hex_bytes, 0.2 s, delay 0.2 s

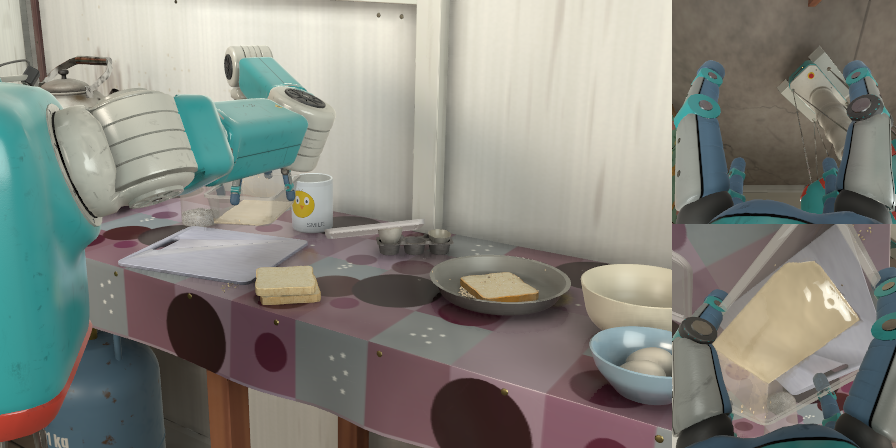R -146 336 1320, -1 100 0, -98 -1 22, 110, tips 0 -68 124, 89 0 112, 0 55 125, -92 0 111. L -496 227 1092, 0 100 0, 99 0 16, 126, tips 0 73 123, 73 0 123, 0 -73 123, -73 0 123. Camera 456, 0 29 96, 100 1 0

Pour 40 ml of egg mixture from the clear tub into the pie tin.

7AD8CE8F78047F485B3FA80080080080C80080180080080D80D800809800800800800800800000800800800800800800800800800800800800
